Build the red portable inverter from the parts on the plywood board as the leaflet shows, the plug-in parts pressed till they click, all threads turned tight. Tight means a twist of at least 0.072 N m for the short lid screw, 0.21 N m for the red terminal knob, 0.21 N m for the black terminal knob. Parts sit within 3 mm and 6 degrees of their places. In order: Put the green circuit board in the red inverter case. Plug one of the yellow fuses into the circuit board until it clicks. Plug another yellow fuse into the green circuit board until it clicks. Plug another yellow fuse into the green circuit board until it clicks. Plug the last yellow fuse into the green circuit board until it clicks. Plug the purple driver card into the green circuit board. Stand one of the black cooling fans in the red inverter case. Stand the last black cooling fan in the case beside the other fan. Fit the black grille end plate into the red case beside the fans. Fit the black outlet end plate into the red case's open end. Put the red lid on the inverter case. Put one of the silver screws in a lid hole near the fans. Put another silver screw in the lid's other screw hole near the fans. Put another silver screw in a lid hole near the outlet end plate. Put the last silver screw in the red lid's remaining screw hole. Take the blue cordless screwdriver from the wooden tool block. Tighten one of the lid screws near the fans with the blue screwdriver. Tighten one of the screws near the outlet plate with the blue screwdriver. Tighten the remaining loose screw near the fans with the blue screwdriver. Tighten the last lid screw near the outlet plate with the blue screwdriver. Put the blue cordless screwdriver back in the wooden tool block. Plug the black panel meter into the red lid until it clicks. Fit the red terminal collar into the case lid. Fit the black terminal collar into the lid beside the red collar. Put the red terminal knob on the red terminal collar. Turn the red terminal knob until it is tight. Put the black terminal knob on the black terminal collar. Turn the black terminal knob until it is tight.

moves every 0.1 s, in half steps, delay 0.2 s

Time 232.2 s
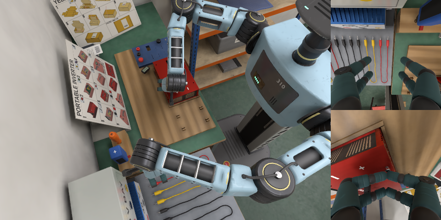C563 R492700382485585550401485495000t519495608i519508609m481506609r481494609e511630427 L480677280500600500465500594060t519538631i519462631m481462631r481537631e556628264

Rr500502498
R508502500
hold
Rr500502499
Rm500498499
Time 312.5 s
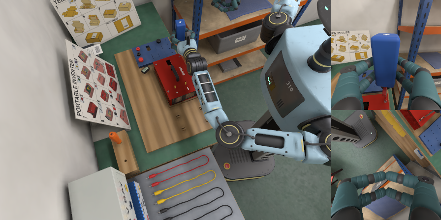C563 R559654452500600500409500541000t519493608i519507609m481507609r481493609e628627465 L507665428473514595596501528035t519527631i519475630m481475630r481526630e547661304

L502512501
Lt499476492i501533486m501534486r501461479
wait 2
L504504499
L504500499
L506498500498502500500
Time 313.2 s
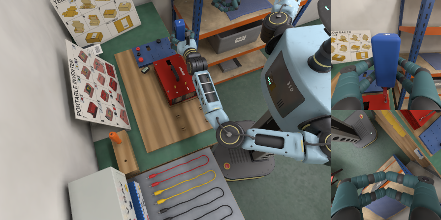C563 R559654452500600500409500541000t519493608i519507609m481507609r481493609e628627465 L507665428472514595596501528035t518527631i519475630m481475630r481526630e547662304

L506498500498498500500t500476491i501532486m501533486r501462479
L508500500500492500500
L508500500500488500500
L508500500500486500500i501533486m501534486r501461479
L506498499500484500500t500476491i501534485m501536484r501462479
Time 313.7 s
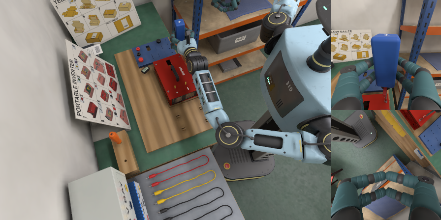C563 R558654452500600500409500541000t519493608i519507609m481507609r481493609e628627465 L507665429469516594595500532036t518527631i519475630m481474630r481526630e549667305

L503494497500488500500i501535484m501537483r501462479
L501490498
L501486498
L503482495
L503470495
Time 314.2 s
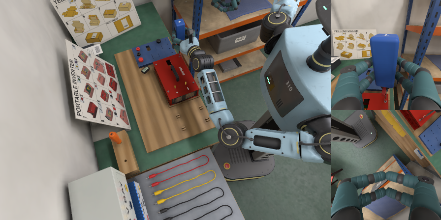C563 R558654452500600500409500541000t519493608i519507609m481507609r481493609e628627465 L507664429461516591592501539036t518526630i519474630m481473631r481525630e553672308

L501456489500498500500
L489440466495488497500
L478436435490476494500
L463450402485464489500e478480454
L453470380483456488500e478480444
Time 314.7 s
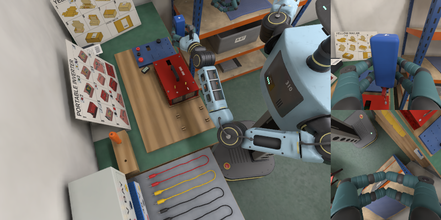C563 R558654452500600500409500541000t519493608i519507609m481507609r481493609e628627465 L506658427459517590591500541036t518526630i519474630m481473631r481525630e551670307

L446486367482452486500
L443494364482450486500
L443496364484450485500e486482446
L443496364486450487500e483468438
L443496362489450488500e480450429
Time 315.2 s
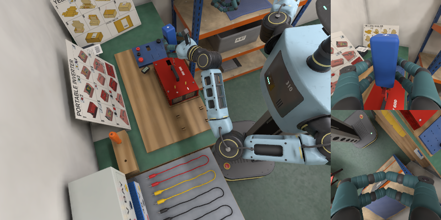C563 R558654452500600500409500541000t519493608i519507609m481507609r481493609e628626465 L496652403437531571575499566036t518526630i519474630m481473631r481525630e547667296

L443498362491448490500e481436422
L443498362494448491500e483424426
L443498362496448493500e491436432
L443496362497448497500e499444436
L443498362499450502500e503446439
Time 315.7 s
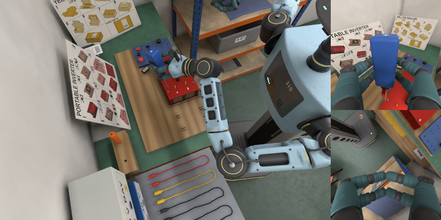C563 R558654452500600500409500541000t519493608i519507609m481507609r481493609e628626465 L483652373419542542546500589036t518526630i519474630m481473631r481525630e544657281

L443498362500450506500e506444443
L443498362500448508500e509440446
L443498362500448510500e509438454
L443498362499448513500e510434467
L443498364498450517500e511428477
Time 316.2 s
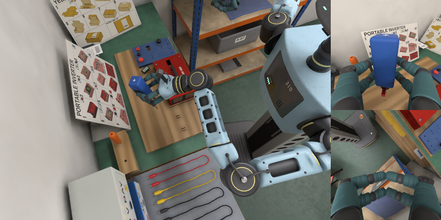C563 R558654452500600500409500541000t519493608i519507609m481507609r481493609e628627465 L469652344409541509511500599036t518526630i519474630m481473631r481525630e544645267

L443498362495450520500e510424489
L445498361493450522500e507424504
L445500363491450523500e503434520
L450516372491452523500e496456534
L456532389493458520500e489484540
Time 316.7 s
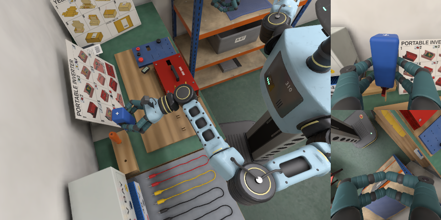C563 R558654452500600500409500541000t519493608i519507609m481507609r481493609e628627465 L455652311408527471470501595036t518526630i519474630m481473631r481525630e547627263

L471542425495472514500e488498536
L485544458498486507500e490508525
L498536484e493510514
L503526495
L504514499
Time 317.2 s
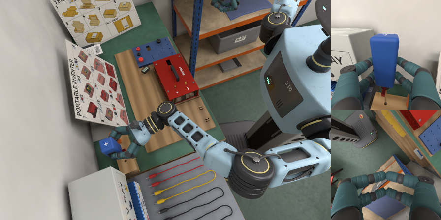C563 R558654452500600500409500541000t519493608i519507609m481507609r481493609e629627465 L447659292415515450449500586036t518526630i519474630m481473631r481525630e545626269

hold
hold
hold
L503498497
hold
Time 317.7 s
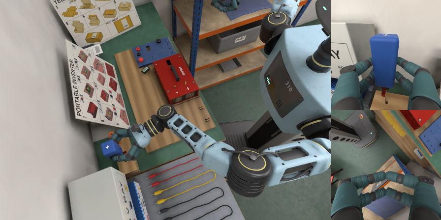C563 R558654452500600500409500541000t519493608i519507609m481507609r481493609e629627465 L447662292415516449449500586036t518526630i519474630m481473631r481525630e545627269

hold
L500508500
L497518503
L497524503
L499524502
L502520500t500477492r500463480
L502516500
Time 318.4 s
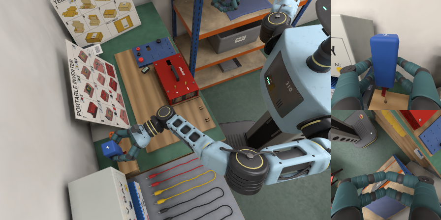C563 R558654452500600500409500541000t519493608i519507609m481507609r481493609e629627465 L446666293415516449449500586036t518526630i519474630m481473631r481525630e544629271

L504514499
L504514499
L504514499
L503516497
L503518497
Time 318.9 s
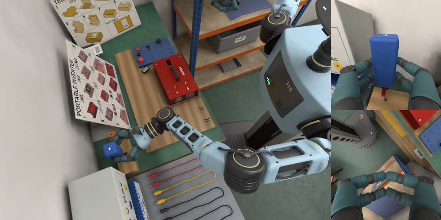C563 R558654452500600500409500541000t519493608i519507609m481507609r481493609e629627465 L446670293415516449449500586036t518526630i519474630m481473631r481525630e543631271

L503520497
L504522499
L504524499
L504524499
L504524499
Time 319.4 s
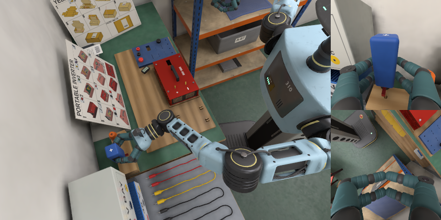C563 R558654452500600500409500541000t519493608i519507609m481507609r481493609e629627465 L446674293415516450449500586036t518526630i519474630m481473631r481525630e543633272

L503522497
L504522499
L504520499
L504518499
L501512498
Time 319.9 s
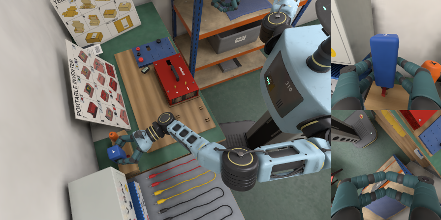C563 R558654452500600500409500541000t519493608i519507609m481507609r481493609e629627465 L446680293415515449449500586036t518526630i519474630m481473631r481525630e543637273

L501508498
hold
hold
L504498499
hold
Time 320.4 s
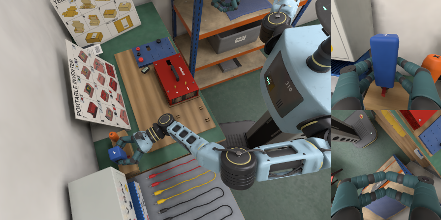C563 R558654452500600500409500541000t519493608i519507609m481507609r481493609e629627465 L446683293415516449449500586036t518526630i519474630m481473631r481525630e542639274

hold
hold
hold
L502498500
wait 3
L502500500t500488497i500519494m500520494r500480493
Lt500501500i500500501m500499500r500499500
Lt500502500i500498500m500498500r500502500
Lt500504500i500496500m500496500r500504500
Lt500510500i500490499m500490500r500511500
Lt500514500i500486500m500486500r500515501
Lt500510500i500489500m500490500r500511501
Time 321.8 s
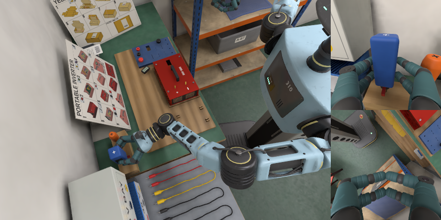C563 R558654452500600500409500541000t519493608i519507609m481507609r481493609e628627465 L446683293415516449449500586043t518530631i519471631m481470631r481529630e542639274

L503498497i500494500m500495500
Li500498500
hold
L514496505
L533494516
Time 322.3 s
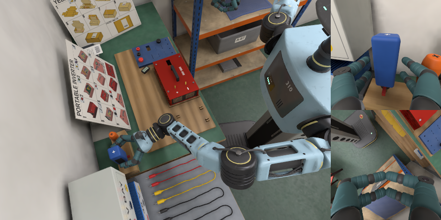C563 R558654452500600500409500541000t519493608i519507609m481507609r481493609e628627465 L446683293415516450449500586066t518541631i519459631m481459631r481540631e542639274

L550490529
L560488534
L552488528
L533492516
hold
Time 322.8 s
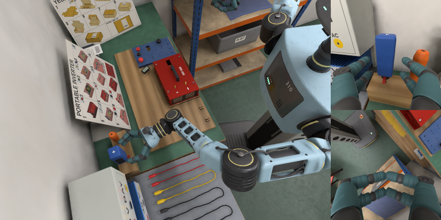C563 R558654452500600500409500541000t519493608i519507609m481507609r481493609e628627465 L454681298415516450449500586066t518541631i519459631m481459631r481541631e543637273

hold
hold
hold
Rt500499503i500500502m500501502r500500502
Rt500487514i500512514m500512514r500488514
Rt500467523i500535523m500535523r500465523
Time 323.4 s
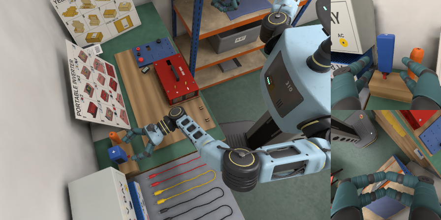C563 R558654452500600500409500541000t519493609i519507609m481507609r481493609e628627465 L456681299415516450449500586066t518541631i519459631m481459631r481541631e543636273

Rt500450520i500552521m500552521r500448521
Rt500456510i500548511m500549511r500451511
hold
Rt500488498i500516497m500516497r500484497
Rt500494498i500507498
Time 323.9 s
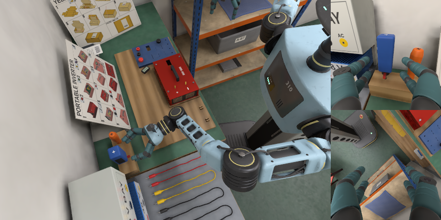C563 R558654452500600500409500541096t519443633i519555633m481556634r481444634e628627465 L456681299415516450449500586066t518541631i519459631m481459631r481541631e543636273

Rm500503499
R495502495500508500500t500510500i500489500m500489500r500511500e494488500
R481508490500522500500t500512500m500488500r500512500e489472499
R458516482500542500500t500511500i500489500m500489500r500511500e474444496
R436524475502562501500t500510499i500490499m500490499r500510499e455438501
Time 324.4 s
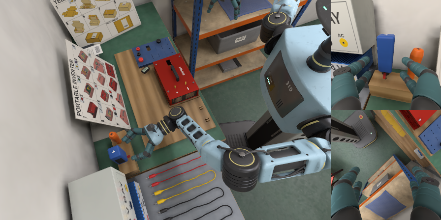C563 R558654452500600500410500544104t519440632i519560632m481561632r481439632e628626465 L456681299415516450449500586066t518541631i519459631m481459631r481541631e543636273

R420532468502578501500t500511500i500490500m500490500r500510500e430446509
R413536466500584502500t500511500i500489500m500489500r500511500e414472519
R413536464499586502500t500512500i500488500m500489500r500511500
R413536466499586504500t500511500i500489500m500489500r500511500
R413536464501588504500t500512500i500489500m500489500r500511500
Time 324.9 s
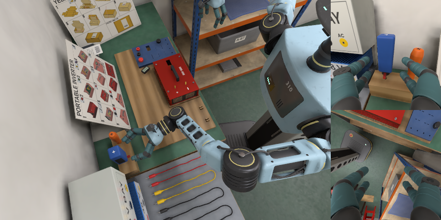C563 R543660447502600500441501581071t519457631i519545631m481545631r481455631e617616466 L456681299415516450449500586066t518541631i519459631m481459631r481541631e543636273

R411536465501588504500t500511500i500488500m500489500r500511500
R415534466501584504500t500505500i500490500m500489500r500511500e379598520
R422532470500576502500t500504500i500495500m500495500r500505500e371668512
R430530474500572502500t500501500e374686490
R429532472500574502500t500506499i500493499m500494499r500506499e385650469
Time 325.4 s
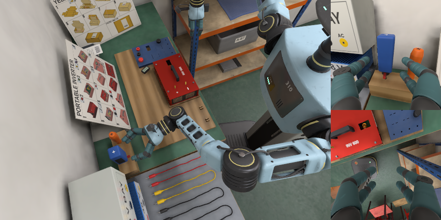C563 R522669439501600500506500600040t519472631i519529631m481529632r481471632e588631472 L456681299415516450449500586066t518541631i519459631m481459631r481541631e543635273

R421532466502580501500t500501500i500498500m500497500r500502500e399588459
R416532461502584501500e408550455
R412534460502586501500t500498500i500501500e417526455
R412536462502586501500e428508458
R411536465503586503500e432498457
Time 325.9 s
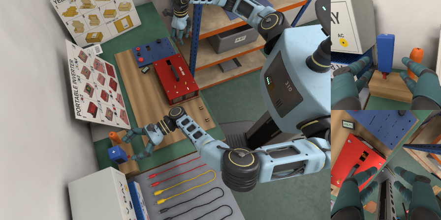C563 R507675434502600499555500583035t519474631i519526631m481526631r481473631e570651466 L456681299415516450449500586066t518541631i519459631m481459631r481541631e543635272

R411534467503588503500e435490456
R411534467503588503500e436490452
R411534467503588503500e434494444
R411534467503588503500
R411532465501588504500
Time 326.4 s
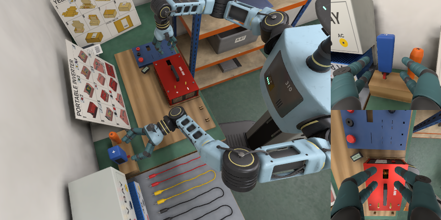C563 R487684427502600499594499533036t519474631i519526631m481526631r481473631e555651457 L456681299415516450449500586066t518541631i519459631m481459631r481541631e543635273

R415532466501586504500
R437524472501564504500
R467512484503536503500
hold
hold
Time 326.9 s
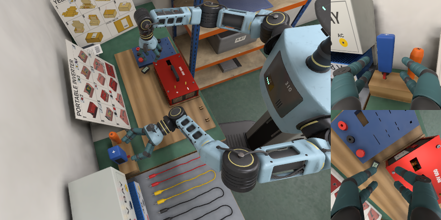C563 R470691420502600499597498476036t519473631i519526631m481526631r481473631e542651443 L456681299415516450449500586066t518541631i519459631m481459631r481541631e543635273

hold
R472510488500528502500
R445526479500556500500
R431544472500572500500
R438554474500566500500
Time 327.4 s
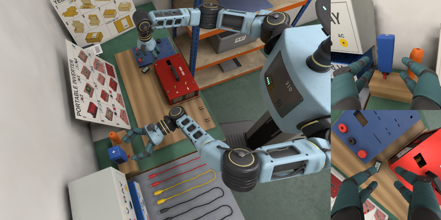C563 R467692420500600500594500466036t519474631i519526631m481526631r481473631e541651440 L456681300415515449449500586066t518541631i519459631m481459631r481541631e543635273

R460556481502544501500
R479550491
R495540495
R500528498
R501516498
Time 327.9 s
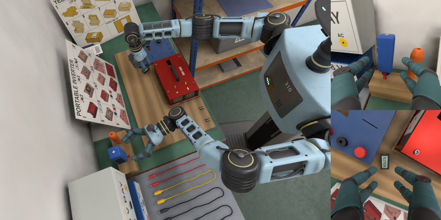C563 R456704416501600500576499435036t519473631i519526631m481526631r481473631e532650421 L456681299415516450449500586066t518541631i519459631m481459631r481541631e543635273

R504506499500500502500
hold
hold
hold
hold
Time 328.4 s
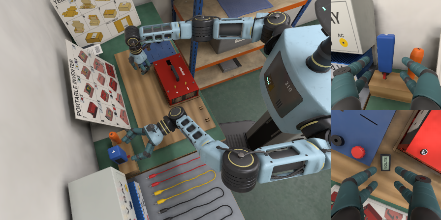C563 R455706416500600500576500435036t519473631i519526631m481526631r481473631e532651421 L456681299415516450449500586066t518541631i519459631m481459631r481541631e543635273

hold
R506498499
R508498498
hold
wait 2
R506516500
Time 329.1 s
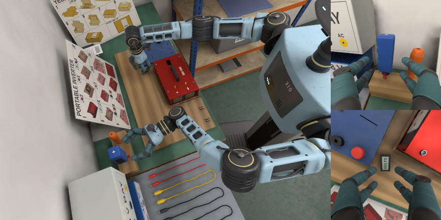C563 R456706416500600500576500435036t519473631i519526631m481526631r481473631e533651422 L456681299415516450449500586066t518541631i519459631m481459631r481541631e543635273

R509532502
R509538502
R509532502500502502500
R506520500
R506514500t500505500i500495500m500494500r500506500
